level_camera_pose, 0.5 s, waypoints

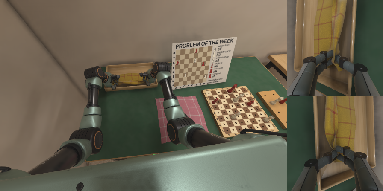R 14 630 531, -34 86 38, -10 -44 89, 0, tips 0 -3 143, 12 9 146, -12 10 145. L -190 631 507, 24 86 45, 10 44 -89, 0, tips 0 6 143, 12 -8 145, -12 -8 146. Base. Head -9 57. Camera 670, 0 84 54, 100 0 0
R504658383466586538490456589000t500500500i500500500m500500500 L452658377524586545510544411000t500500500i500500500m500500500 B500500500 E500500

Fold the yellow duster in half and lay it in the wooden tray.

R504658383466586538490456589033t500475503i500514500m500513502 L452658377524586545510544411035t500525503i500485501m500485501
